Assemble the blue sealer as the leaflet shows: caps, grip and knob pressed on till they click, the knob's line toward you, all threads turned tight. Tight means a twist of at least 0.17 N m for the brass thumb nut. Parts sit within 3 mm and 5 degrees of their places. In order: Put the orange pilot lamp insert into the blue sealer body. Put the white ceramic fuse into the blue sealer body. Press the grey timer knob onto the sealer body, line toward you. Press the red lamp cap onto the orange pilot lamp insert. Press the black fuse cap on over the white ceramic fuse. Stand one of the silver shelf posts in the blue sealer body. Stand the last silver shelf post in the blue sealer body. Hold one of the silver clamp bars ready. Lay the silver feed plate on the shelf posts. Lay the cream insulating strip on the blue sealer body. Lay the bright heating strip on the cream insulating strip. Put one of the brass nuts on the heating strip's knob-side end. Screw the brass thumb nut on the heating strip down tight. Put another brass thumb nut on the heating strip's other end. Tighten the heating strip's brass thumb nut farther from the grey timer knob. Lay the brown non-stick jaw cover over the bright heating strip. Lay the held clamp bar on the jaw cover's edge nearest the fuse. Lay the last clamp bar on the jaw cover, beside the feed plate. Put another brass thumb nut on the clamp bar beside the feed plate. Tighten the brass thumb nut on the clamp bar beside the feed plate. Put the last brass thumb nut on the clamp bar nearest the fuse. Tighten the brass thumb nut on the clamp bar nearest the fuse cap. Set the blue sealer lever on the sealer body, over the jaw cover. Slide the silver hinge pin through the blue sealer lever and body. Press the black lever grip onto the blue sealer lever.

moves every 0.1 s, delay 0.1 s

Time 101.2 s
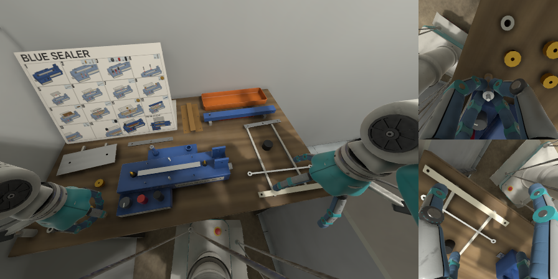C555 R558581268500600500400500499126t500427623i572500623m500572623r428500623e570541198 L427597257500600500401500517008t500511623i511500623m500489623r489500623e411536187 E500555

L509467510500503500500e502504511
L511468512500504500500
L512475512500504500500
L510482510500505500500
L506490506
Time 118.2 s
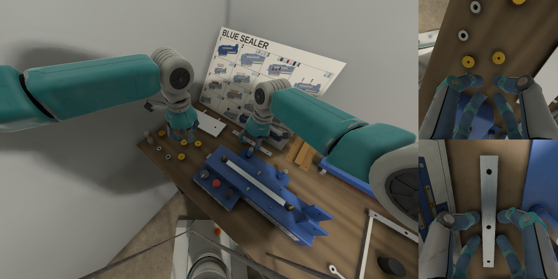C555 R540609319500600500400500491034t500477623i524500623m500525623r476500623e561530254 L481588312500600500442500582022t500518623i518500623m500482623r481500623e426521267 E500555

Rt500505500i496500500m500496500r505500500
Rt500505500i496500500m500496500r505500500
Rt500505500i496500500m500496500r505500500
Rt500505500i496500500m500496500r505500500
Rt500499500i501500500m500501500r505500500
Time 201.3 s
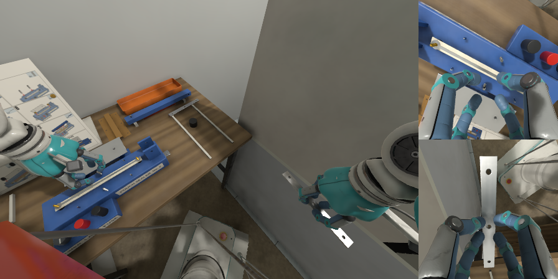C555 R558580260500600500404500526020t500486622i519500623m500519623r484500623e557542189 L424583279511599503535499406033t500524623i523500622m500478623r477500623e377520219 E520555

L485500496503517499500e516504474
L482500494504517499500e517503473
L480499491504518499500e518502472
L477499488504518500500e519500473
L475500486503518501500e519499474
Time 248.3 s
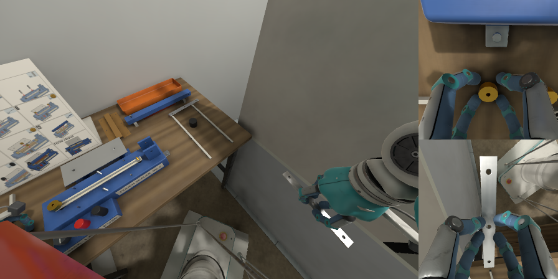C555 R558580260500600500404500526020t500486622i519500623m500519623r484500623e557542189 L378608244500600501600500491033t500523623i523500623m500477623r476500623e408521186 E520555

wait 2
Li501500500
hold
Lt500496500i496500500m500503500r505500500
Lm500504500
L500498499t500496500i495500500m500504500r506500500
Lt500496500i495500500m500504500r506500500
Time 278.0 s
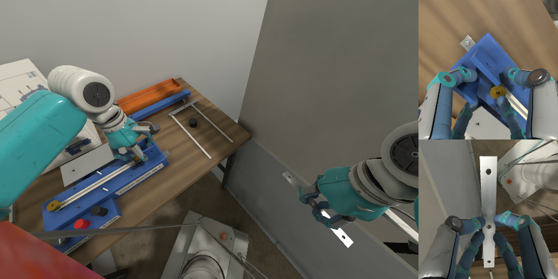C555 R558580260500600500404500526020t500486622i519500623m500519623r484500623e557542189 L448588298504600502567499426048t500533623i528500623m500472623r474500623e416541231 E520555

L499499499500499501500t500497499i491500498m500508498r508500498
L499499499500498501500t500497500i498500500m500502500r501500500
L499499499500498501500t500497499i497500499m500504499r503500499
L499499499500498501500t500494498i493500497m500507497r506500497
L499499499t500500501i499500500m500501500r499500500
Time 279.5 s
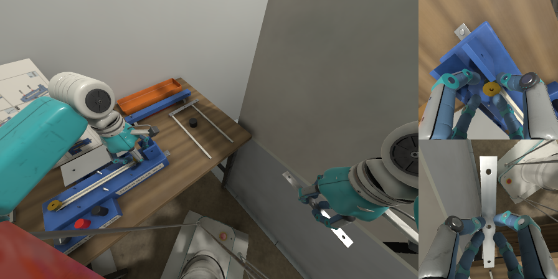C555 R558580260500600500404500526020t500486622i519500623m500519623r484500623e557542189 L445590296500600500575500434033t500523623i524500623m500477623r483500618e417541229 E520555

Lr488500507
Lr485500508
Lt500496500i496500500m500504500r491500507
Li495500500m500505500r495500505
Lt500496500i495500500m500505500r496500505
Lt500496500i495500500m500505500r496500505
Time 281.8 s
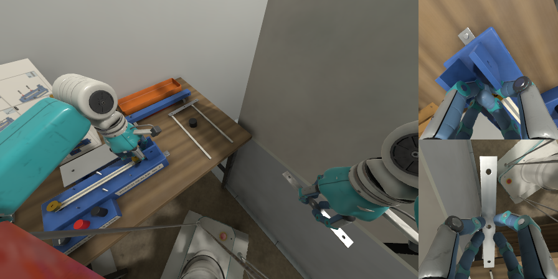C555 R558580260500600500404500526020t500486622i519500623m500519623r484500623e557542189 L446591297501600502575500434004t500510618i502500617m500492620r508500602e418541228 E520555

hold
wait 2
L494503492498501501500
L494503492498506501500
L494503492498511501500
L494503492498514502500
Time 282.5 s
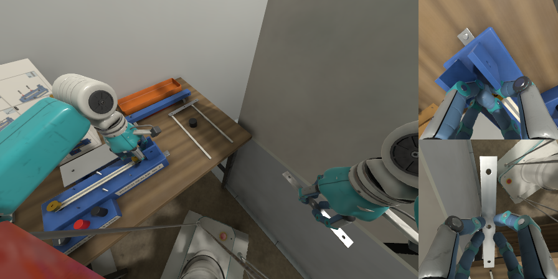C555 R558580260500600500404500526020t500486622i519500623m500519623r484500623e557542189 L446591297502600502573500431004t500510618i502500617m500492620r508500602e417541228 E520555

L493503492498515502500
L492503492498515501500
L491503492498514501500t500484489m500528475r496500508
L491503493498509502500
hold
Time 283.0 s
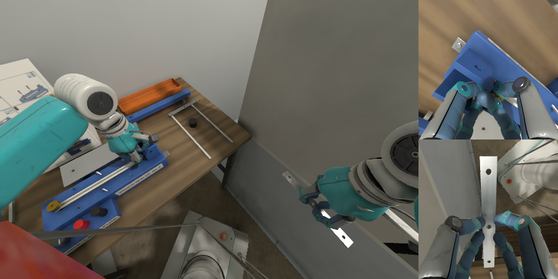C555 R558580260500600500404500526020t500486622i519500623m500519623r484500623e556542189 L447591297502600502553500415002t500508618i502500617m500493620r508500602e412540231 E520555

hold
L495500498499500501500t500486490i478500480m500527476r496500507
L499498501500500500500t500492495i486500489m500519485r491500510
L500498501t500505502i505500501m500500498r478500518
L500498501t500515505i520500506m500485503r472500518
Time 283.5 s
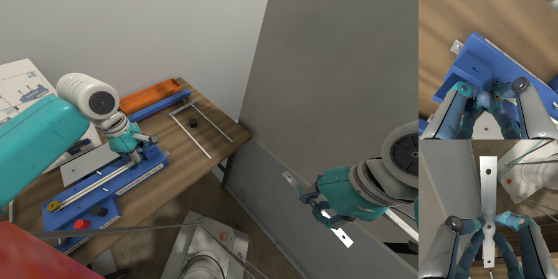C555 R558580260500600500404500526020t500486622i519500623m500519623r484500623e557542189 L448591297502600501550500413002t500508618i503500617m500493620r508500603e412540232 E520555

Lt500515505i520500506m500484504
Li514500503r480500510
Lm500492502r484500507
Lm500495500r483500507
Lm500496500r481500508
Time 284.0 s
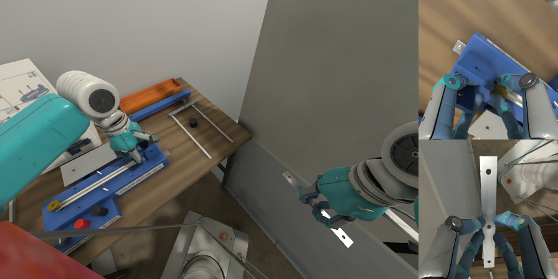C555 R558580260500600500404500526020t500486622i519500623m500519623r484500623e557542189 L448590297502600502550500413033t500524623i523500623m500478623r487500618e412541233 E520555

L498502499500497500500r480500508
L494504495499482501500r478500508
L489506492498468502500r476500508
L490506491498475501500m500501500r474500508
Lr471500509
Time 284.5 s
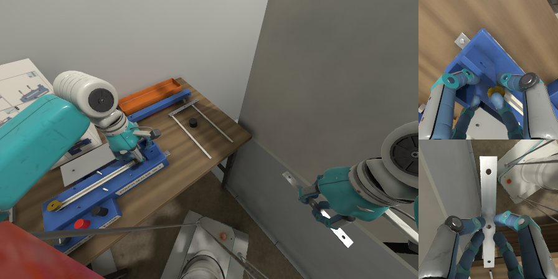C555 R558580260500600500404500526020t500486622i519500623m500519623r484500623e557542189 L446590297501600501569500428036t500524623i524500623m500475623r486500618e417541230 E520555

Lr468500509
Lm500501500r466500509
Lt500495500i496500500m500504500r482500509
Li495500500m500505500r492500506
L497507496t500494500i495500500m500505500r495500505
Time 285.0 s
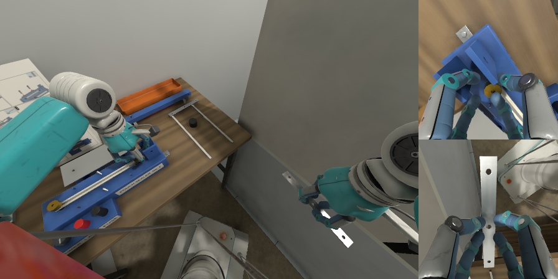C555 R558580260500600500404500526020t500486622i519500623m500519623r484500623e557542189 L445590296501600501575500434031t500521623i523500623m500477623r488500618e418541228 E520555

Lt500495500i495500500m500505500r495500505
Lt500499500i495500500m500505500r495500506
Li495500500m500505500
Li494500500m500505500r494500506
Li494500500m500505500r494500506
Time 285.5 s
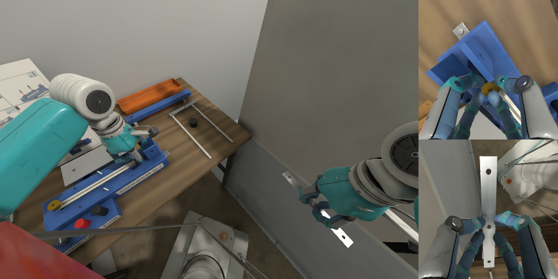C555 R558580260500600500404500526020t500486622i519500623m500519623r484500623e557542189 L445591296500600500575500434022t500519624i516500624m500484623r492500617e418541228 E520555

Li499500499m500501499r494500506
Li500500499m500500499
Lr495500506
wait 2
Lt500488494i484500491m500515492r503500499
L501506500500501500500t500478487i470500480m500529481r516500490
L501506500500506500500t500472481i462500468m500536470r525500480
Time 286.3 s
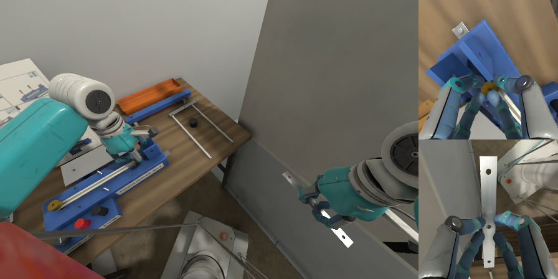C555 R558580260500600500404500526020t500486622i519500623m500519623r484500623e557542190 L445591296500600501575500434018t500517623i514500623m500486622r494500617e418541228 E520555

L499504499500511500500i466500472r521500483
L498503499500514500500i468500474r510500493e486498505
L498503498499515500500i470500475r498500504
L494502495498515501500t500478484i473500477m500530474r497500506
L492501494499514501500
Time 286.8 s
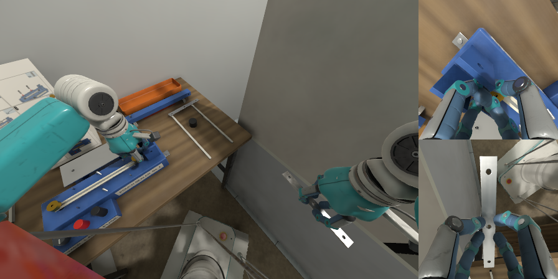C555 R558580260500600500404500526020t500486622i519500623m500519623r484500623e556542189 L446592296501600501561500421006t500511620i505500618m500492620r512500602e413541230 E520555

L492501494499509501500
L491501494
hold
hold
L495499498500500501500t500486491i480500485m500523483r500500504
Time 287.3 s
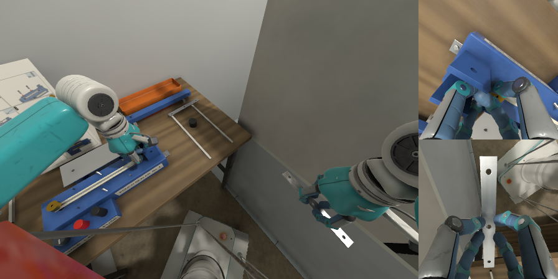C555 R558580260500600500404500526020t500486622i519500623m500519623r484500623e556542189 L447592296502600502550500413004t500510619i504500618m500492620r511500603e411540231 E520555

L500498501500501500500t500495497i492500495m500509495r500500501
L500497501t500502500i500500501m500499500r499500500
L498498501500500500500t500505502i501500500m500496501r498500501
Lt500505501i502500499m500495500r496500502
Lt500505501i503500499m500496500r495500503
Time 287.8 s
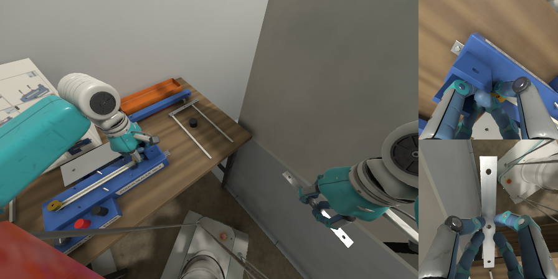C555 R558580260500600500404500526020t500486622i519500623m500519623r484500623e557542189 L448591297502600502549501413007t500511619i507500619m500490620r511500602e412540232 E520555

Lt500512503i511500502m500490502r482500513
Lt500514504i513500504m500490503r477500516
Li512500503m500491502r476500515
L500499500500497500500t500502501i508500502r482500509
L495500496499482501500m500497501r482500509
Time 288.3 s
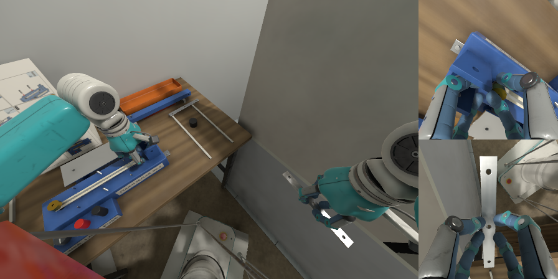C555 R558580260500600500404500526020t500486622i519500623m500519623r484500623e557542189 L448591297502600502549501413032t500525623i519500622m500480622r493500615e412540232 E520555

L490502492498468502500m500498501r479500509
L492503493499475501500r477500510
L496503496499489501500i501500501r474500510
Lr471500510
Lr468500510
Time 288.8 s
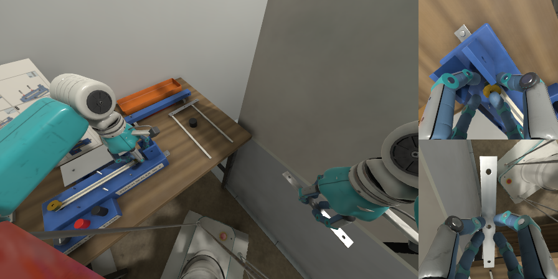C555 R558580260500600500404500526020t500486622i519500623m500519623r484500623e557542189 L445591296500600501575500434034t500524623i523500623m500477623r489500617e417541228 E520555

Lt500496500i496500500m500504500r482500510
L497505496t500495500i495500500m500505500r491500507
Lt500495500i495500500m500505500r494500506
Lt500495500i495500500m500505500r494500506
Lt500495500i494500500m500505500r493500507
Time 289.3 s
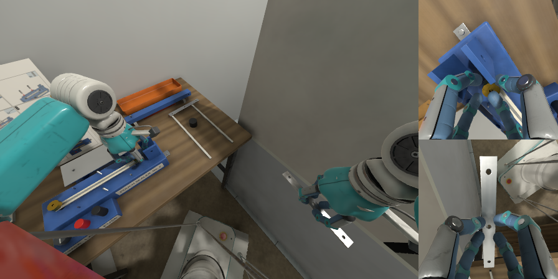C555 R558580260500600500404500526020t500486622i519500623m500519623r484500623e557542189 L445591296500600500575500434024t500519623i519500623m500481623r493500616e418541228 E520555

Lt500501500i494500500m500505500r493500507
Li494500500m500506500r493500507
L500505500i499500499m500501499r494500506
Lr494500506
hold
Lr494500506
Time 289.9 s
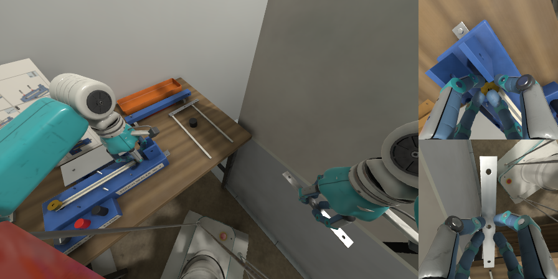C555 R558580260500600500404500526020t500486622i519500623m500519623r484500623e557542190 L445591295500600500575500434022t500520623i516500624m500484623r494500617e418541228 E520555

Lm500501500
hold
Lt500493497i490500495m500509496r497500503
L501505501500501499500t500483491i475500485m500524485r510500494
L501505501500506499500t500475484i465500473m500534473r521500484
L500504500500512500500t500474483i464500471m500535471r523500482
L499502499500515500500i468500474r514500489
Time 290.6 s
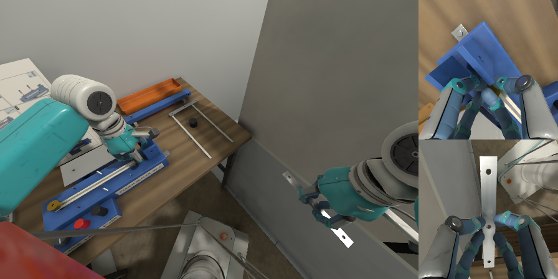C555 R558580260500600500404500526020t500486622i519500623m500519623r484500623e557542189 L445591296500600500569500428017t500517622i511500621m500487622r510500606e416541229 E520555

L498502498500515500500t500475483r503500500
L497502497499515500500t500475483i472500477m500532474r497500505
L496502496499514501500i473500478r498500504
L496501496500508501500
L495501496500503501500i474500479m499530475
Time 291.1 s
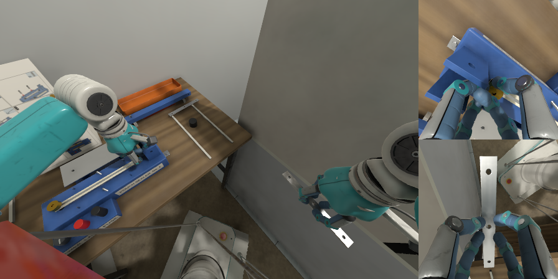C555 R558580260500600500404500526020t500486622i519500623m500519623r484500623e557542189 L446592296501600501550501413013t500516622i507500620m500490620r513500603e411540231 E520555

hold
Li475501479m499529475
L495501496t500481488i480501485m499524483r499500503
L498499499500500500500t500493497i492500496m500509495r500500501
L500498501t500501500i501500500m500499500r499500500
L501498501t500502500i502500500m500498500r498500501
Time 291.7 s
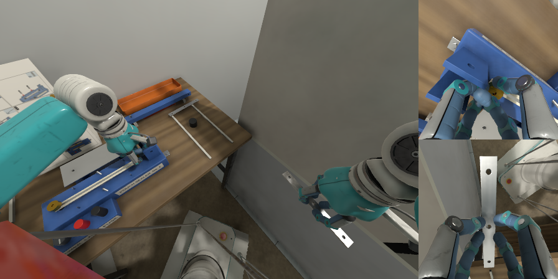C555 R558580260500600500404500526020t500486622i519500623m500519623r484500623e557542189 L446591296501600501550500413014t500517622i508500620m500490621r513500603e411540231 E520555

Lt500502500i502500500m500497500r496500502
Lt500503500i503500500m500496500r495500503
Lt500507500i510500501m500491501r480500512
Lt500506501i511500502m500491502r475500516
Lt500502501i510500502m500493502r475500515
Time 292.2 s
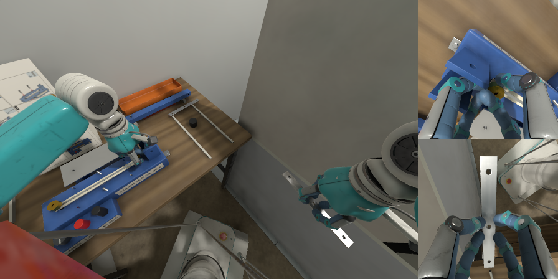C555 R558580260500600500404500526020t500486622i519500623m500519623r484500623e557542189 L446591297501600501550501413030t500525622i517500621m500481622r497500613e412540232 E520555

Lm500496501r481500509
L498500499500497500500t500498500i504500501r481500508
L495502496499482500500t500499500m500498500r479500508
L493503494499468501500r477500508e517502486
L495504494499474501500r475500509
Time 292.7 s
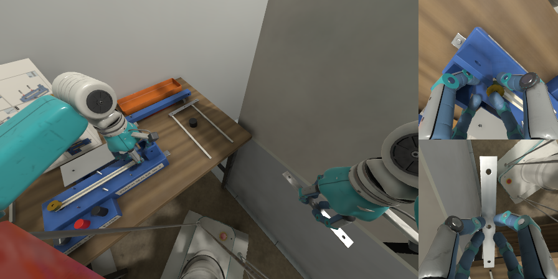C555 R558580260500600500404500526020t500486622i519500623m500519623r484500623e557542189 L446591297501600501563500423033t500524623i523500623m500477623r489500617e414541231 E520555

L497504495r473500509
Lr471500509
Lr468500510
Lt500496500i496500500m500504500r482500509
Lt500495500i495500500r492500507
L497506495t500495500m500504500r494500506
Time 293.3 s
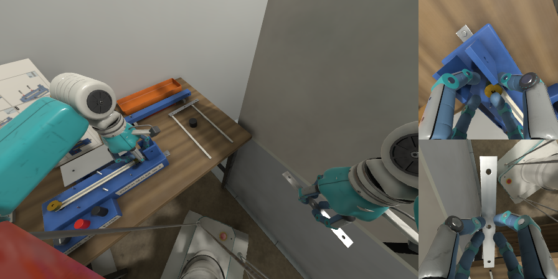C555 R558580260500600500404500526020t500486622i519500623m500519623r484500623e557542189 L445591296500600502575501434031t500522623i522500623m500478623r488500618e417541228 E520555

Lt500495500i495500500m500504500r495500506
Lt500500499i495500500m500504500r494500506
Lt500500499i495500500m500505500r494500506
Li495500500m500505500
Li495500500m500505500
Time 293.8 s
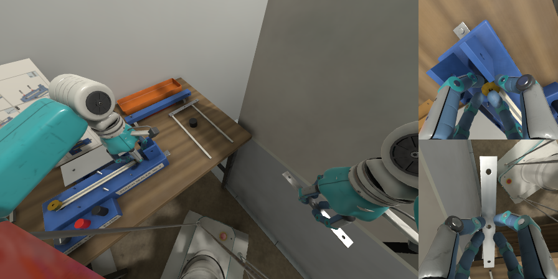C555 R558580260500600500404500526020t500486622i519500623m500519623r484500623e557542189 L445591296500600501575501434023t500520623i516500623m500483623r493500617e417541228 E520555

Li499500499m500505500
Lt500500501i500500499m500500499r494500506
Lm500500499
hold
Lt500493497i490500496m500511496r496500503
Lt500483490i475500485m500525485r510500495
L501505500499501500500t500474483i465500472m500535472r521500484
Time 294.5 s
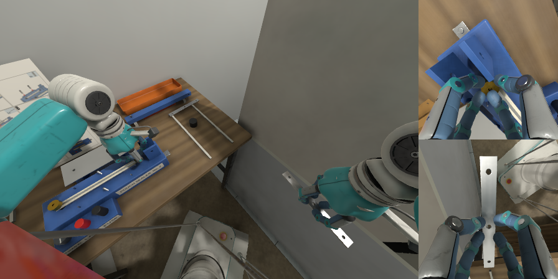C555 R558580260500600500404500526020t500486622i519500623m500519623r484500623e557542189 L445591296500600501575501434018t500518623i514500623m500487623r494500616e417541228 E520555

L501504499499506500500t500474483i464500470m500537469r523500483
L499502498499512500500t500475483i468500473r514500489
L499502497499514500500i469500475r502500500
L497502495499515500500i474500478m500533471r497500505
L496501495499515500500t500475483i475500480m499532472
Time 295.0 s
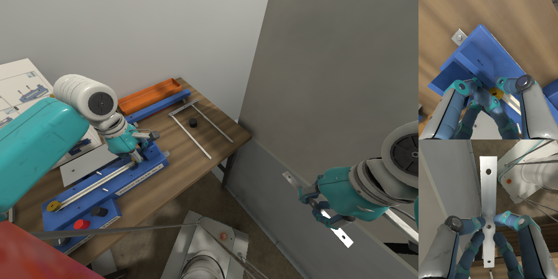C555 R558580260500600500404500526020t500486622i519500623m500519623r484500623e557542189 L446592296500600501563500422012t500516622i507500619m500491621r512500603e415541229 E520555

L496501495499514501500
L495501495499509501500
hold
Lt500476484i476501481m499531473
Li476501481m499531472
L495501495t500481489i481501487m499525481r499500504
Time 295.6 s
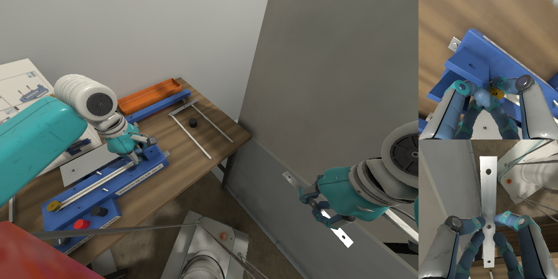C555 R558580260500600500404500526020t500486622i519500623m500519623r484500623e557542189 L446592296501600501550500413012t500516622i506500619m500491621r512500603e411540231 E520555

L497500498500500500500t500493497i493500496m499510495r500500501
L500498501t500501500i501500500m500499500r499500500
L501498501t500502500i501500500m500498500r498500501
L501498501t500502499i502500499m500497499r496500501
Lt500503499i503500499m500496499r495500502
Lt500506500i511500502m500489501r481500513
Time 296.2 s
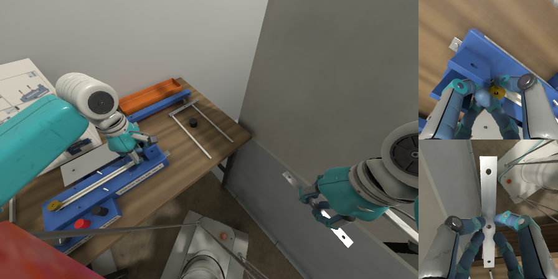C555 R558580260500600500404500526020t500486622i519500623m500519623r484500623e557542189 L446591297501600501550500413019t500520622i509500619m500488621r509500603e412540232 E520555

Lt500505501i512500503m500489502r476500516
Lt500502501i511500503r476500515
Lt500499501i507500502m500495501r482500509
L499500499500497500500r484500508
L496502496499482500500r482500508
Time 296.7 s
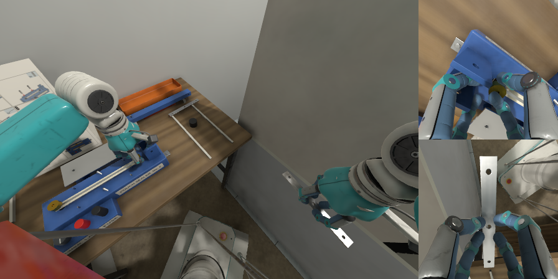C555 R558580260500600500404500526020t500486622i519500623m500519623r484500623e557542189 L447591297501600502551501414033t500524623i522500623m500477623r489500617e412540232 E520555

L493504492499468501500r480500508
L494504492499475501500i501500500r477500508
L497504494499489501500r474500509
Lr471500509
Lr469500510
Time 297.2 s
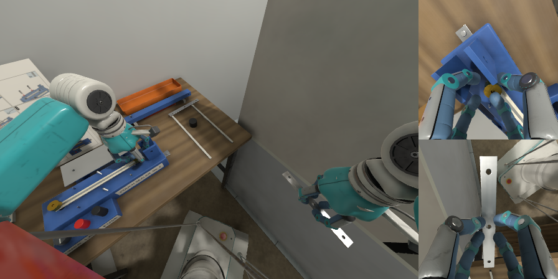C555 R558580260500600500404500526020t500486622i519500623m500519623r484500623e557542189 L445591296500600502575501434033t500523623i523500623m500477623r488500617e418541228 E520555

Lt500496500i497500500m500503500r483500509
L497505496i496500500m500504500r492500507
L497506496t500495500r494500506
Lt500495500i496500500m500504500r495500506
Lt500495500i496500500m500504500r494500506
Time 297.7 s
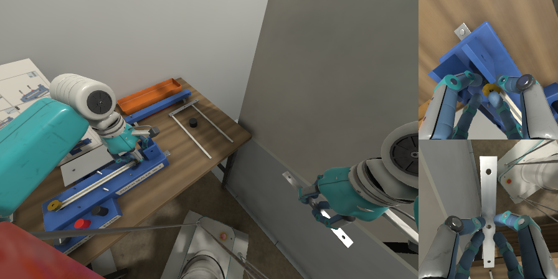C555 R558580260500600500404500526020t500486622i519500623m500519623r484500623e557542189 L445591296500600501575501434026t500519623i520500623m500480623r491500617e418541228 E520555

Lt500501500i496500500m500504500
Li495500500m500504500r494500506
Li495500500m500504500
Li495500500m500504500
Li500500499m500499500r494500506
